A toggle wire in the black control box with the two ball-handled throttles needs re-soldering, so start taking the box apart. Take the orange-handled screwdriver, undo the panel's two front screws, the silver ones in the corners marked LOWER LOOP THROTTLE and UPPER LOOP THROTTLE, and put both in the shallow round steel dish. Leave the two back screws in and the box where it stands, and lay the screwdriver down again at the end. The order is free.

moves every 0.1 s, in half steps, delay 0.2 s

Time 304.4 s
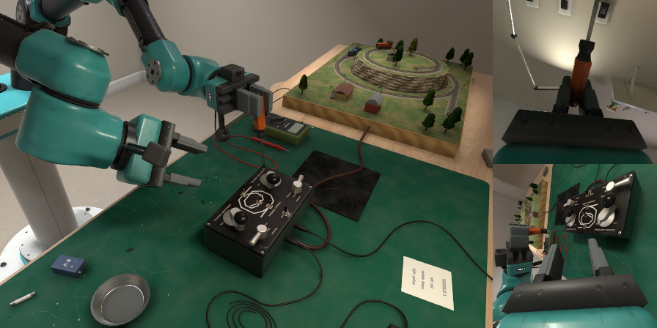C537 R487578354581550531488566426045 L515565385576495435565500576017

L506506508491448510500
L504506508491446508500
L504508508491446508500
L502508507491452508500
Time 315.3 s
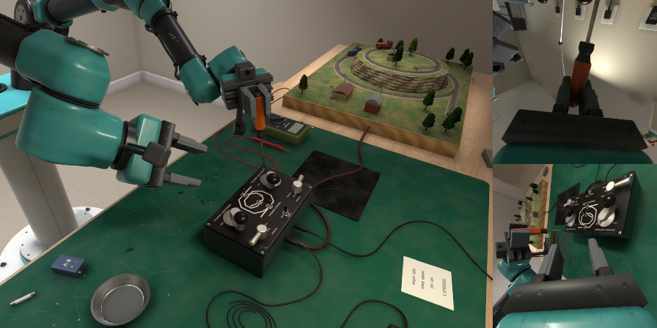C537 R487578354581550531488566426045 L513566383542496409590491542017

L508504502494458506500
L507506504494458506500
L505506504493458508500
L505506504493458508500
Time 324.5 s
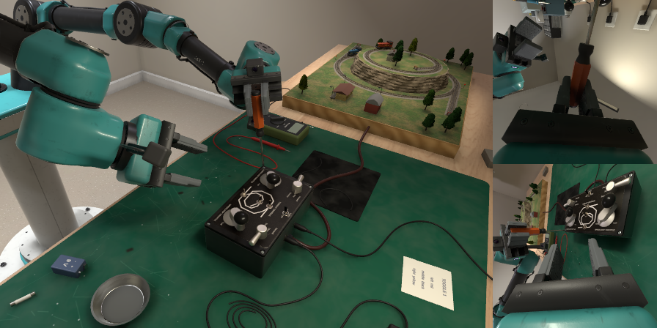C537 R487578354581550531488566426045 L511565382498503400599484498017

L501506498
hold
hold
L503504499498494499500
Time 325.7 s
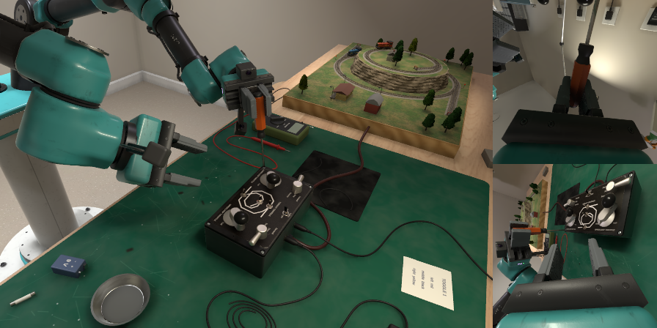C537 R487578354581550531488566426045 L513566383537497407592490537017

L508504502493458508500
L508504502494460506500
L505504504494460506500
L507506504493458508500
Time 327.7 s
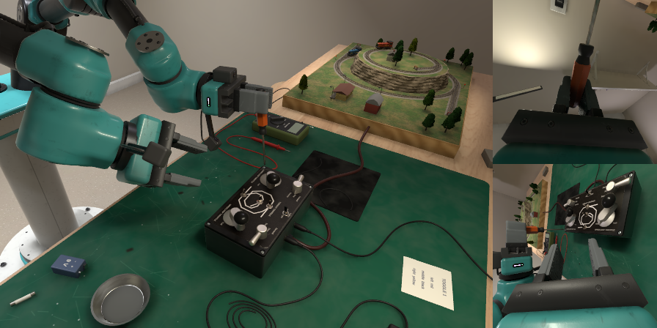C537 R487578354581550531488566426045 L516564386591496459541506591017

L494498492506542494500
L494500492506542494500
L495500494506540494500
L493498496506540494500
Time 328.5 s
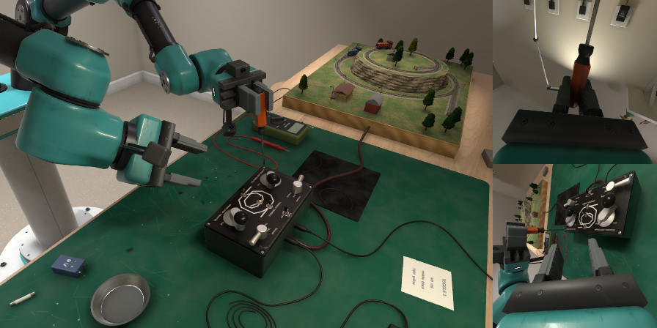C537 R487578354581550531488566426045 L514564383550497413586493550017

L492502498506540494500
L492500498504540493500
L494500500504540495500
L494502500504538495500
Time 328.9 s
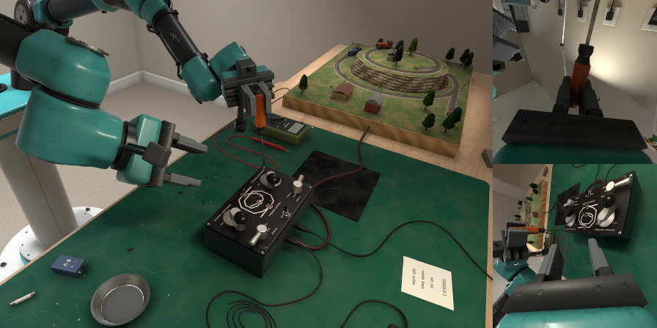C537 R487578354581550531488566426045 L512565382518500402597487518017

L494502500504530495500
L496502501501520496500
L497508501501510498500
L499514502
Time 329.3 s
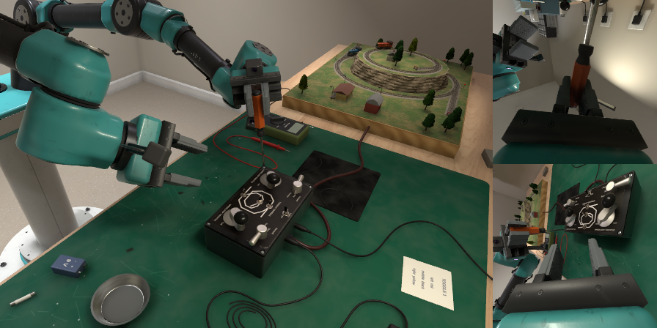C537 R487578354581550531488566426045 L511565382499503400599484499017

L500508500
hold
hold
hold
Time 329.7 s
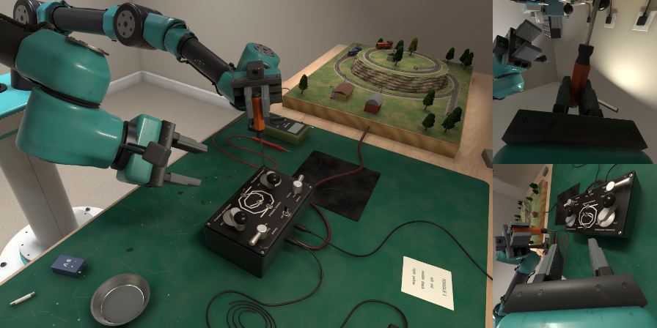C537 R487578354581550531488566426045 L511566382499503400599484498017

L503504499497496501500
L504504501497488501500
L504504499495476503500
L506504500494466505500
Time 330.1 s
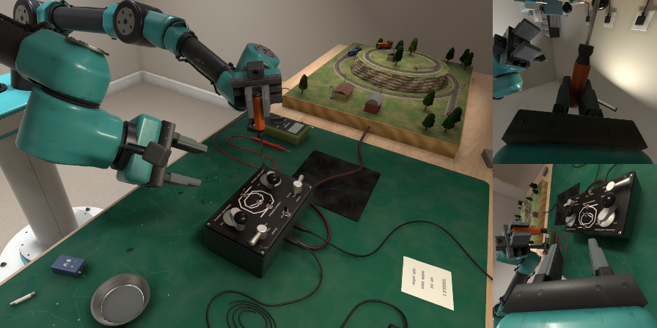C537 R487578354581550531488566426045 L512566382503501400599485502017

L508504500494460505500
L508504500494458506500
L508504500494458506500
L508504502494458506500
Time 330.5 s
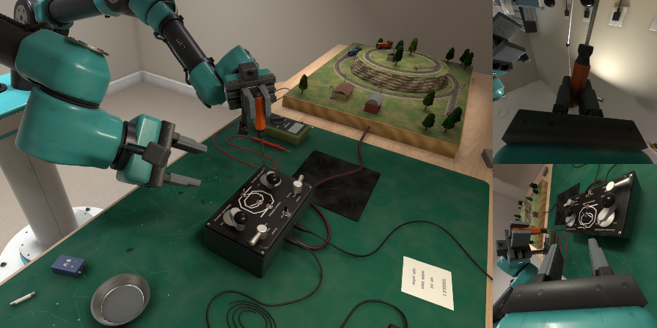C537 R487578354581550531488566426045 L513566383533497406594489533017

L508504502493456508500
L508504502493456508500
L508504502494458506500
L507504504493458508500
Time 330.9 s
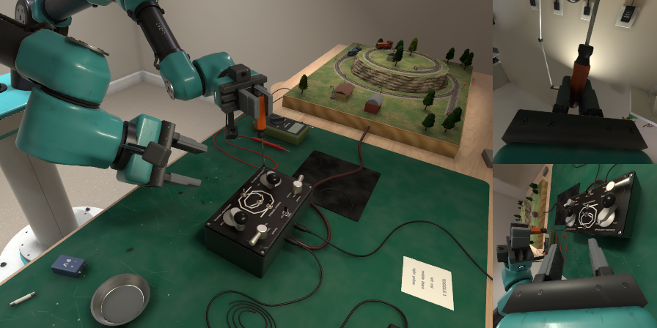C537 R487578354581550531488566426045 L514566384558495419581495558017

L507504504493458508500
L505504504494456506500
L505504506493454508500
L505504506491452508500
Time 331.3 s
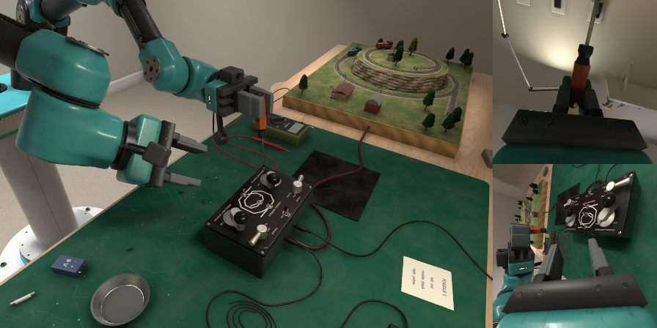C537 R487578354581550531488566426045 L516566385580494441559501580017

L504504508491448508500
L503506509491444510500
L503506509491448508500
L500506506492458506500
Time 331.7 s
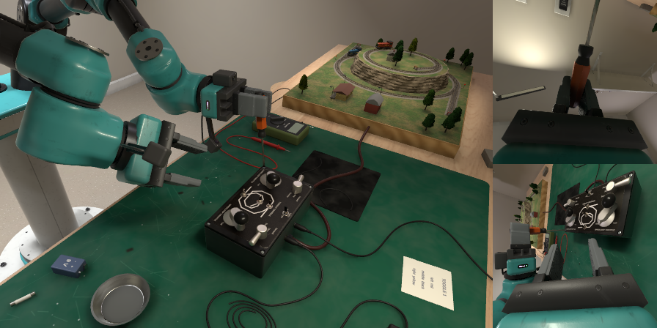C537 R487578354581550531488566426045 L517566387597497475525509596017

L501498504494474505500
L501490503
L501488498501510498500
L500492494504528495500
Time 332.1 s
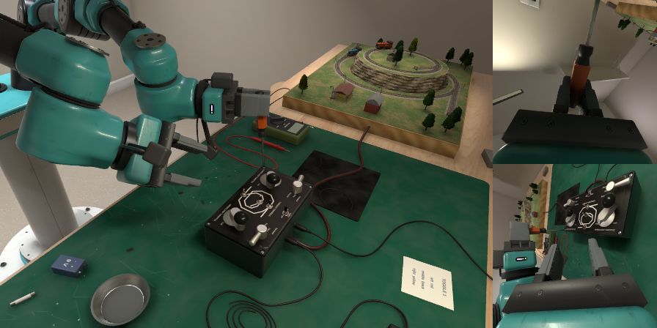C537 R487578354581550531488566426045 L517566388600500495505513599017

L500496492506540494500
L497498491508550494500
L495498490511554493500
L496498492509550492500
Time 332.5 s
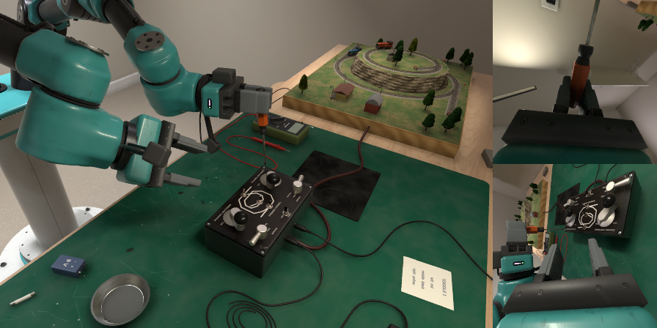C537 R487578354581550531488566426045 L517565386594496467533508594017

L496502492508546494500
L494500492506544494500
L494500494506540494500
L494498494506538494500
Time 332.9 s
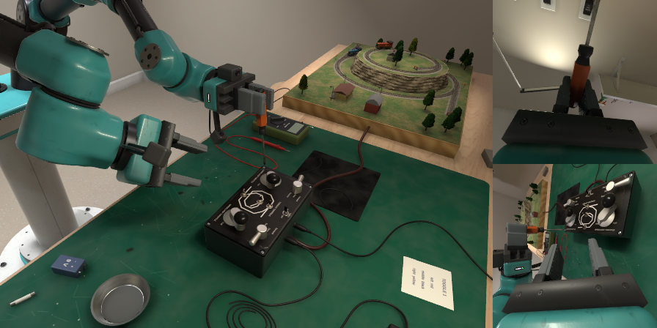C537 R487578354581550531488566426045 L516565384576495436564500577017

L494498494506540494500
L495500496506540494500
L493500496506540494500
L493500496504540493500
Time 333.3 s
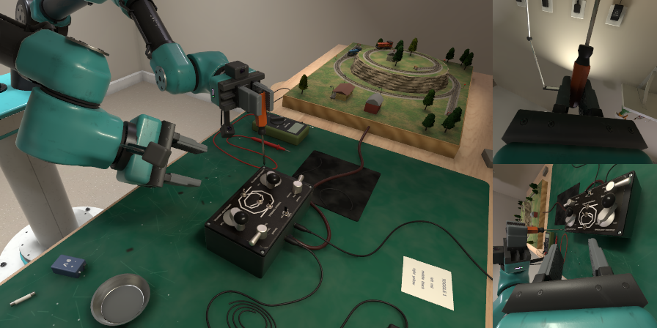C537 R487578354581550531488566426045 L514564383555496416584494555017

L492502498504540493500
L492502498506540494500
L492500498506540494500
L492502500504540495500
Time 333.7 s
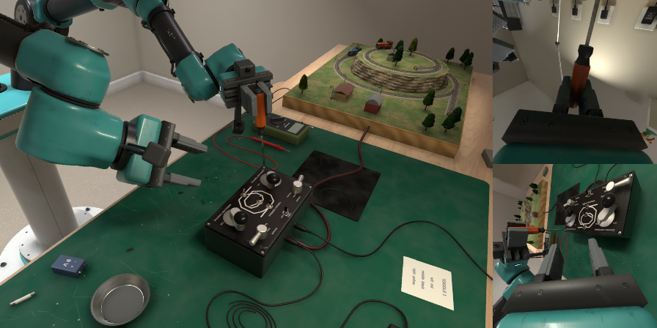C537 R487578354581550531488566426045 L513564382528499404595488528017

L494502500504536495500
L496502501504528495500
L497504501501518496500
L499508502
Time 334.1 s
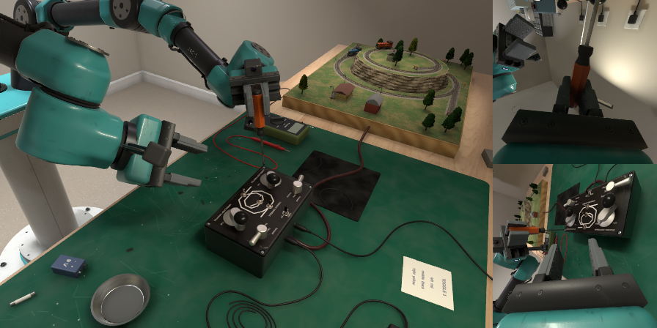C537 R487578354581550531488566426045 L511565382502503400599484502017

L499512502498504499500
L498508499
L501506498500500500500
L501506498
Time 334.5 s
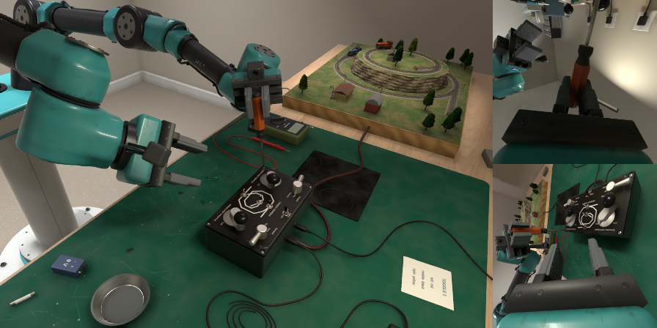C537 R487578354581550531488566426045 L511566382498503400599484498017

hold
hold
L503504499497494501500
L504504499497486501500
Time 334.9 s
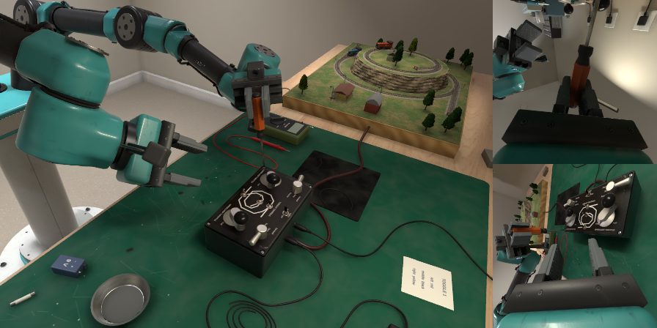C537 R487578354581550531488566426045 L511566382498503400599484498017

L504504499497476503500
L506504500494468505500
L508504500494462505500
L508504500494460506500
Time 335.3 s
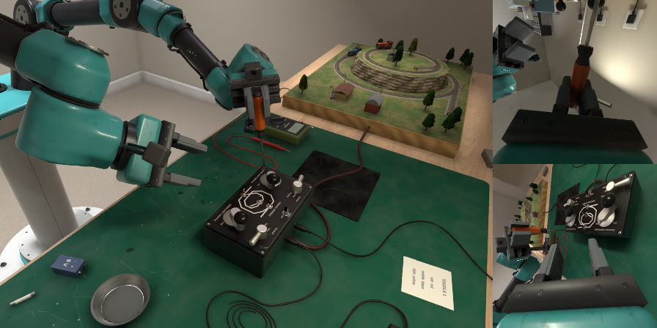C537 R487578354581550531488566426045 L512566383514499401598486514017

L508504502494458506500
L508504502494456506500
L508504502493458508500
L508504502493458508500
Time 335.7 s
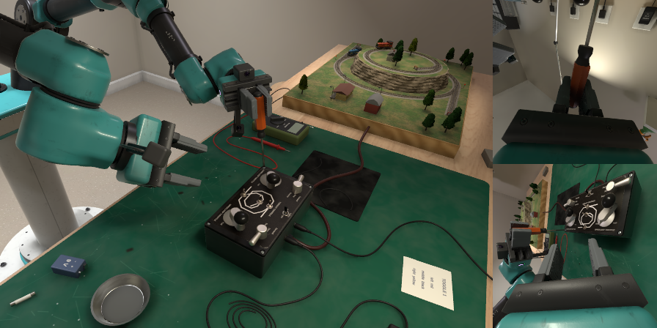C537 R487578354581550531488566426045 L514566383547495412588492547017

L508504502496458507500
L507504504494458506500
L506504506493458508500
L505504506493456508500
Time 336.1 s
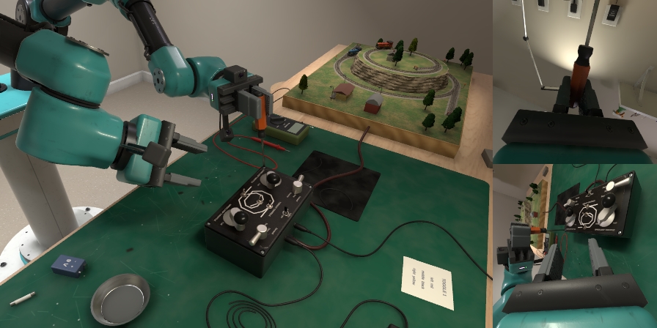C537 R487578354581550531488566426045 L515566384569494428573498569017

L505504506493454508500
L505504506491450508500
L504504508491446508500
L504506508491444508500
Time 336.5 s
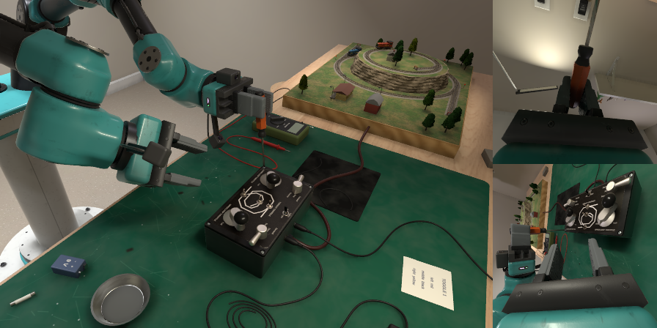C537 R487578354581550531488566426045 L516566386589495455545505589017

L504506508491450508500
L502506507491458508500
L501500504494472505500
L499490502
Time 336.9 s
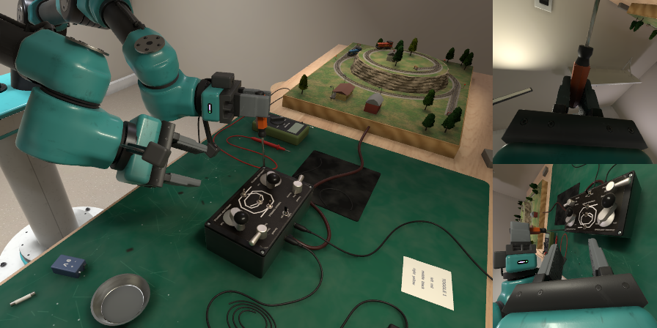C537 R487578354581550531488566426045 L517567388600499491510512599017

L501488498501508498500
L499490496503526497500
L500496494506540494500
L499498491509548492500
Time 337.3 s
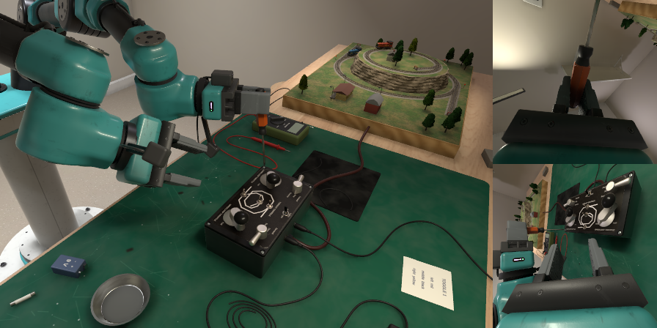C537 R487578354581550531488566426045 L517565387598497482518511598017

L497500489509554492500
L495498490508552494500
L494500492508546494500
L494500494508544494500
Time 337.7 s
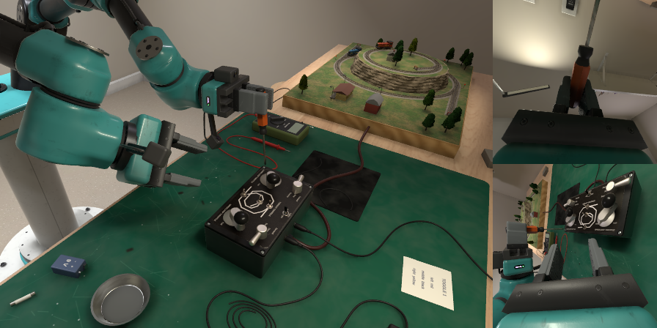C537 R487578354581550531488566426045 L516565385584495447554503584017

L495500494506542494500
L495498494506538494500
L494500494506538494500
L495500496506540494500
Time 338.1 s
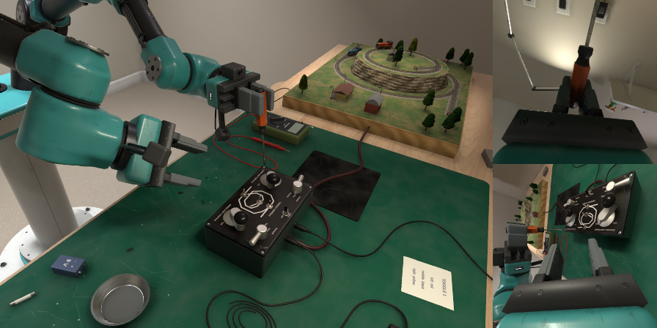C537 R487578354581550531488566426045 L515565384567496426574497567017

L493500496506540494500
L491500495504540493500
L493500496504540493500
L492500498504540493500
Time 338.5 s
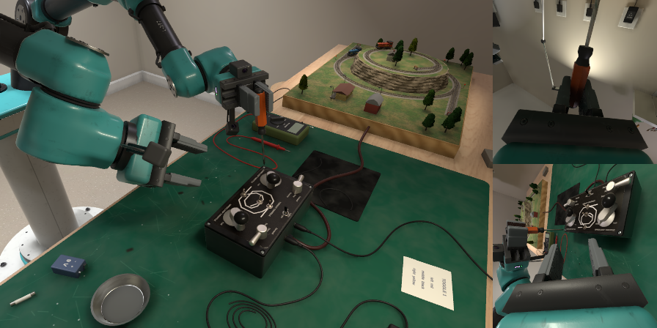C537 R487578354581550531488566426045 L513565382538498408592491539017

L492500500504540493500
L494504500506540495500
L494502500504538495500
L496502501502528494500
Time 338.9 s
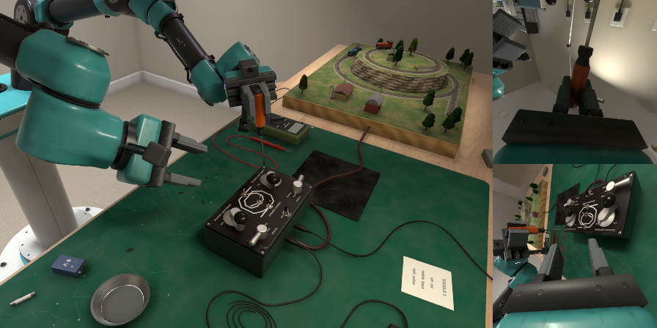C537 R487578354581550531488566426045 L512565382514501401598486514017

L497502501501518496500
L497508501501510498500
L499514502
L500506500
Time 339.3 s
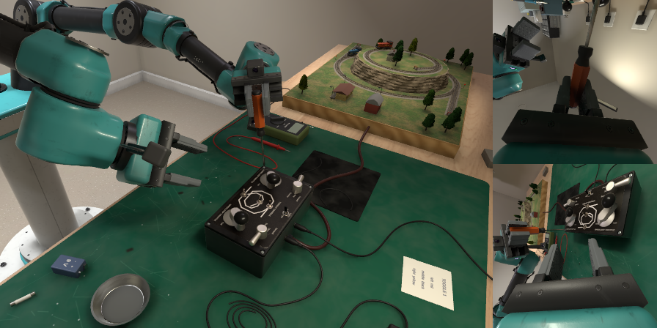C537 R487578354581550531488566426045 L511566382499503400599484498017

hold
hold
L503504499497494501500
L504504499497486501500
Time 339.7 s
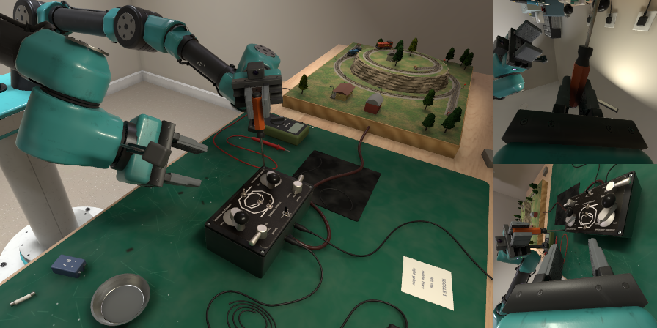C537 R487578354581550531488566426045 L511567382498503400599484498017

L504504499495476503500
L506504500494468505500
L506504500494462505500
L508504500494460506500
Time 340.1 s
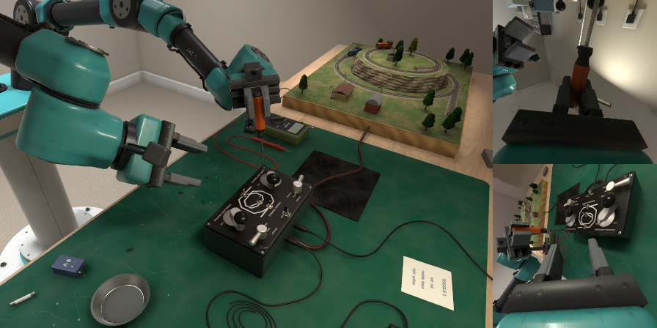C537 R487578354581550531488566426045 L512566383518499402597487518017

L508502500494458506500
L508504502494456506500
L508504502494456506500
L510504503493458508500
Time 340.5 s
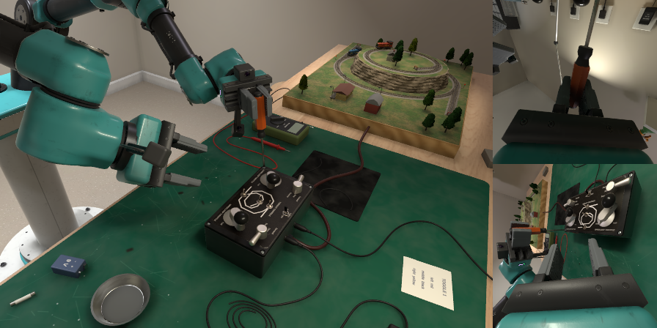C537 R487578354581550531488566426045 L514566383544496410589491544017

L508504502493458508500
L505504504494458506500
L505504504494458506500
L507504504493456508500
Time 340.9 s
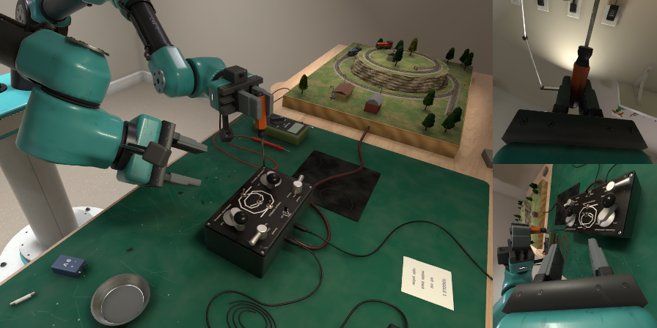C537 R487578354581550531488566426045 L515566384569494428572498569017

L506504506493456508500
L504504508491452508500
L504504508491446508500
L504504508491444508500
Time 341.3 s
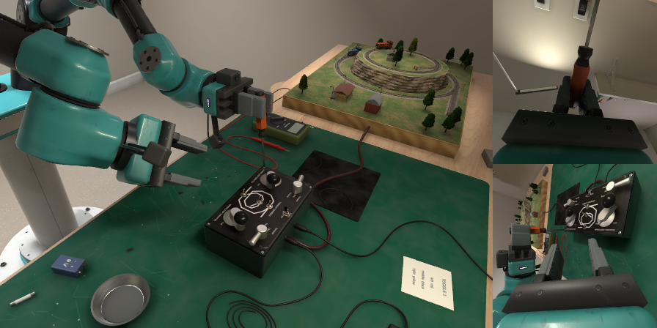C537 R487578354581550531488566426045 L516567386589495455545505589017

L501506509491450508500
L502506507492458506500
L501500504494472505500
L501490503
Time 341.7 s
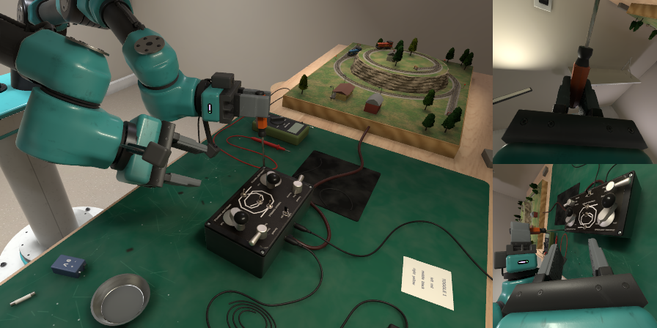C537 R487578354581550531488566426045 L517567388600499493507512599017

L501488498501508498500
L500490494503526497500
L500496492506540495500
L499498491509550492500
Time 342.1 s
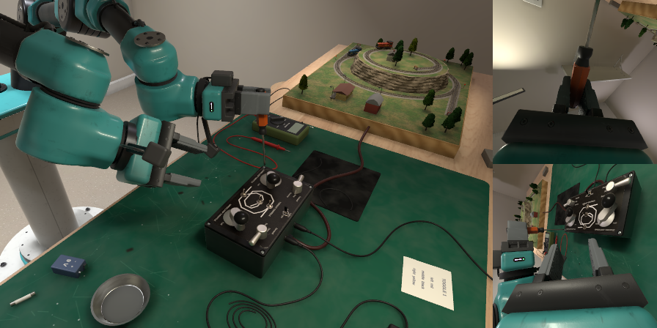C537 R487578354581550531488566426045 L517565387599498486514512598017

L495500490509554492500
L494498492508550494500
L496500492508544494500
L494500492508542494500
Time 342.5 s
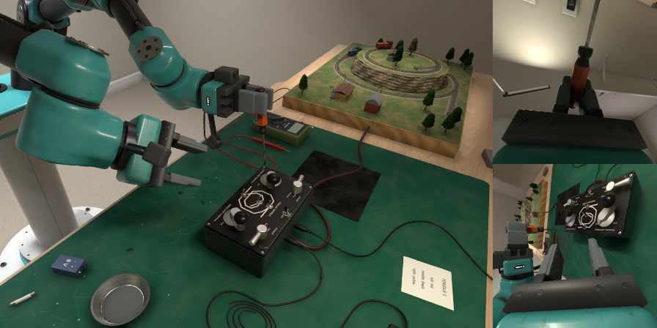C537 R487578354581550531488566426045 L516565385587495450550504586017

L494500494506542494500
L495498494506540494500
L495500494506540494500
L493500496504540493500
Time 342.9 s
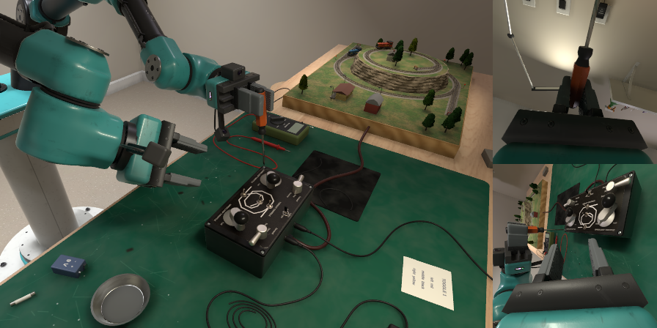C537 R487578354581550531488566426045 L515565384567496426574498567017

L493500496504540493500
L493500496506540494500
L492500498506540494500
L492500498504540493500
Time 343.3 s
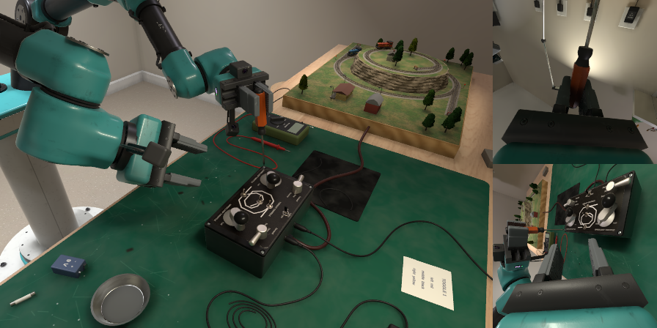C537 R487578354581550531488566426045 L514565383542498409590492542017

L492500498504540493500
L494502500504538493500
L494500500504538493500
L496500501502530494500
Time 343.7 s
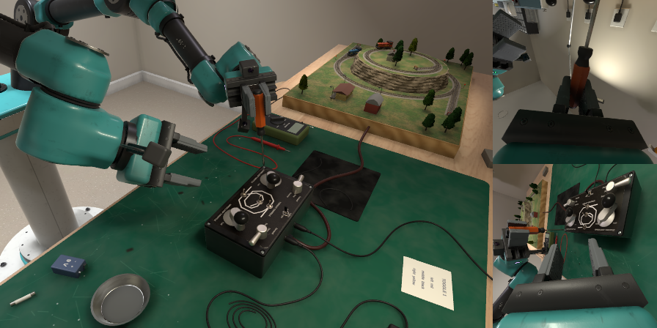C537 R487578354581550531488566426045 L512565382514501401598486514017

L495504503501518498500
L497508501500508500500
L500514500501504498500
hold
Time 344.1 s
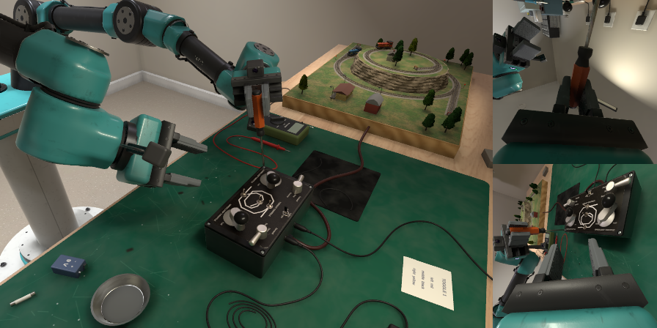C537 R487578354581550531488566426045 L511567382499503400599484498017

hold
L503504499497494501500
L504504499497486503500
L504504499495476503500
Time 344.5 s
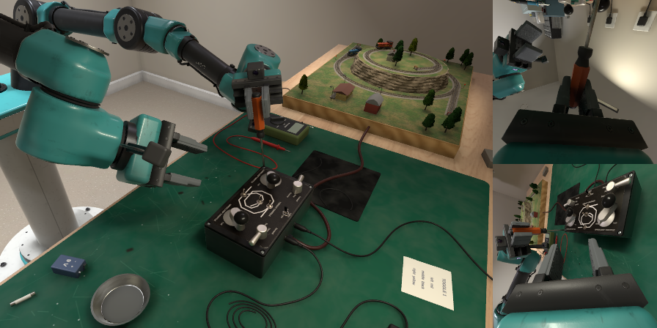C537 R487578354581550531488566426045 L512567382501502400599485501017

L506504500494466505500
L508502500494462505500
L508502500494460506500
L508502500494458506500
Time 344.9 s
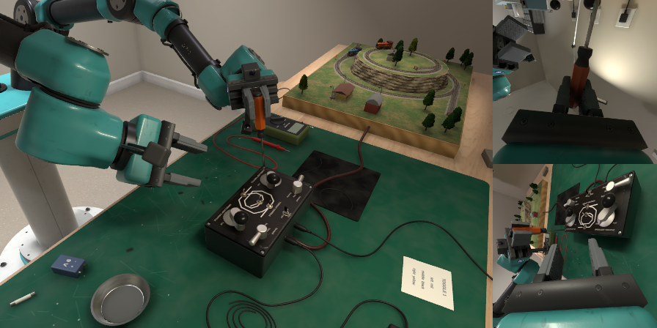C537 R487578354581550531488566426045 L513567383522498402597487522017

L508504502494458506500
L508504502494458506500
L508504502494458506500
L507504504493458508500
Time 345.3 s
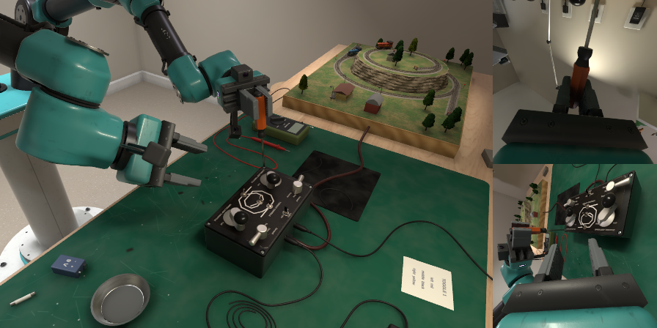C537 R487578354581550531488566426045 L514567383550495414586493550017

L507504504493458508500
L505504504494456506500
L505504504494456506500
L506504506493456508500
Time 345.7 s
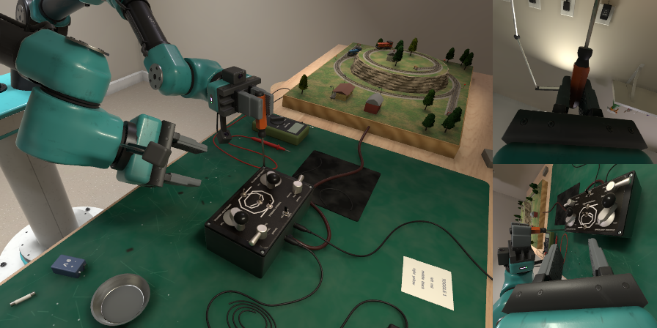C537 R487578354581550531488566426045 L516567385577494437563500578017

L506504506491452508500
L504504508491446508500
L503504509491444510500
L503506509491450508500
